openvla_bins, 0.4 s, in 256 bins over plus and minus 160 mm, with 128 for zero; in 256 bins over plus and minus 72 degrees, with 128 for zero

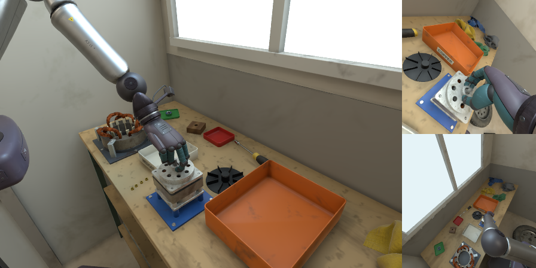R -71 84 635, 5 86 51, 77 29 -57, 21, tips 15 28 124, 24 64 125, 5 63 125, -10 42 57, -22 41 52. Base. Camera 1360, -5 -86 -51

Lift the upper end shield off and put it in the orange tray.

127 115 120 128 128 128 15 128 128 128 128 128 128 128 128 128 128 128 128 128 128 128 128 128 128
